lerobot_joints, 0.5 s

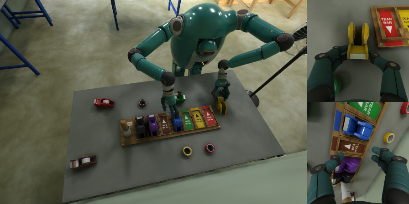R joints 52 71 -27 99 72 -85 10, 539 -366 127, 35 5 -93, 86 37 35, 67, tips 0 -42 146, 12 42 147, -12 42 147. L joints 109 35 -114 124 -146 72 38, 454 39 39, 68 -7 -73, -11 -99 0, 38, tips 0 28 145, 12 -28 146, -12 -28 146. Torso joints 473. Base. Camera 872 -544 879, -49 12 -87, 18 98 3
{"right_j1.pos": 52.0, "right_j2.pos": 71.4, "right_j3.pos": -27.0, "right_j4.pos": 99.3, "right_j5.pos": 72.3, "right_j6.pos": -84.8, "right_j7.pos": 10.2, "right_grip.pos": 53, "right_thumb_x.pos": 0.0, "right_thumb_y.pos": -42.4, "right_thumb_z.pos": 146.0, "right_index_x.pos": 11.5, "right_index_y.pos": 41.6, "right_index_z.pos": 146.6, "right_middle_x.pos": -11.5, "right_middle_y.pos": 41.8, "right_middle_z.pos": 147.1, "left_j1.pos": 108.9, "left_j2.pos": 35.4, "left_j3.pos": -114.4, "left_j4.pos": 124.2, "left_j5.pos": -145.7, "left_j6.pos": 71.9, "left_j7.pos": 37.5, "left_grip.pos": 30, "left_thumb_x.pos": 0.0, "left_thumb_y.pos": 27.6, "left_thumb_z.pos": 144.8, "left_index_x.pos": 11.5, "left_index_y.pos": -27.8, "left_index_z.pos": 146.2, "left_middle_x.pos": -11.5, "left_middle_y.pos": -27.8, "left_middle_z.pos": 146.1, "t1.pos": 472.9, "forward.pos": 0.0, "left.pos": 0.0, "turn_left.pos": 0.0}

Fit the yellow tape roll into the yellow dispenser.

{"right_j1.pos": 71.5, "right_j2.pos": 52.3, "right_j3.pos": -45.0, "right_j4.pos": 74.6, "right_j5.pos": 54.3, "right_j6.pos": -78.8, "right_j7.pos": -25.2, "right_grip.pos": 53, "right_thumb_x.pos": 0.0, "right_thumb_y.pos": -42.6, "right_thumb_z.pos": 146.0, "right_index_x.pos": 11.5, "right_index_y.pos": 41.9, "right_index_z.pos": 146.7, "right_middle_x.pos": -11.5, "right_middle_y.pos": 42.1, "right_middle_z.pos": 147.1, "left_j1.pos": 108.7, "left_j2.pos": 35.5, "left_j3.pos": -114.5, "left_j4.pos": 124.1, "left_j5.pos": -145.7, "left_j6.pos": 71.7, "left_j7.pos": 37.6, "left_grip.pos": 19, "left_thumb_x.pos": 0.0, "left_thumb_y.pos": 3.0, "left_thumb_z.pos": 136.0, "left_index_x.pos": 11.5, "left_index_y.pos": -8.0, "left_index_z.pos": 140.4, "left_middle_x.pos": -11.5, "left_middle_y.pos": -9.0, "left_middle_z.pos": 140.4, "t1.pos": 472.8, "forward.pos": 0.0, "left.pos": 0.0, "turn_left.pos": 0.0}
